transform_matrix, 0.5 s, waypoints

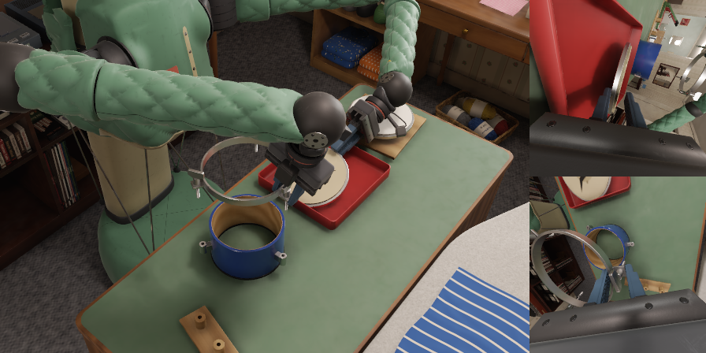R 753 -331 1114, -26 1 -97, 96 -4 -26, 28. L 671 7 925, -17 -90 -41, -7 -40 91, 25. Base. Camera 1177 -961 1926, -42 56 -71, 79 61 1
right matrix: 0.042 0.964 -0.261 0.753 0.999 -0.040 0.012 -0.331 0.002 -0.262 -0.965 1.114; gripper: 0.028
left matrix: 0.984 -0.068 -0.167 0.671 -0.180 -0.400 -0.899 0.007 -0.006 0.914 -0.405 0.925; gripper: 0.025
base: 0.000 0.000 0.000

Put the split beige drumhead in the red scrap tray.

right matrix: 0.042 0.962 -0.271 0.753 0.999 -0.040 0.014 -0.331 0.003 -0.271 -0.963 1.115; gripper: 0.000
left matrix: 0.982 -0.125 -0.138 0.671 -0.186 -0.673 -0.716 0.004 -0.003 0.729 -0.685 0.892; gripper: 0.028
